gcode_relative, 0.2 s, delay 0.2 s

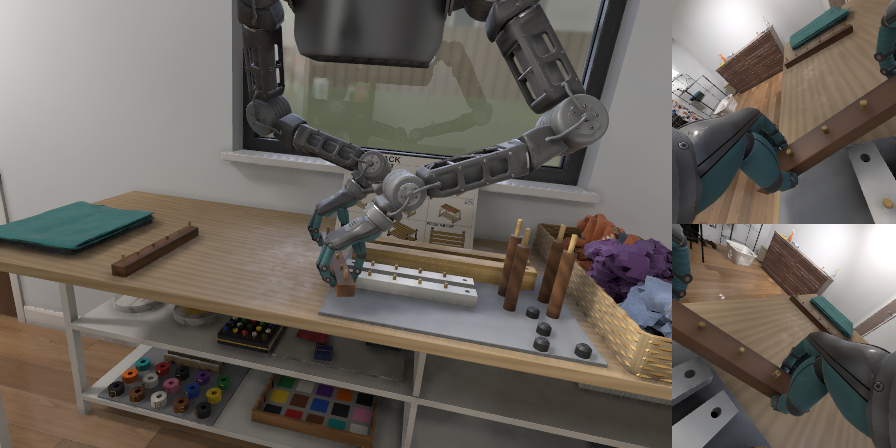R 56 -47 73, 0 -1 -100, 34 -94 1, 31, tips 15 23 124, 21 68 125, 4 69 125, -13 69 122. L 253 24 73, -1 -1 -100, -33 94 -1, 31, tips 15 -21 124, 21 -66 125, 4 -66 125, -12 -66 122. Base. Camera 989 140 426, -94 -17 -31, -20 98 8

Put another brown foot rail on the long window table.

T1 G91 G1 X-7.7 Y-4.4 Z-12.2 A0.1 B-0.1 C-7.5 S15.9
T2 G91 G1 X-4.6 Y-31.1 Z-11.6 A-0.3 B0.2 C-7.3 S16.0
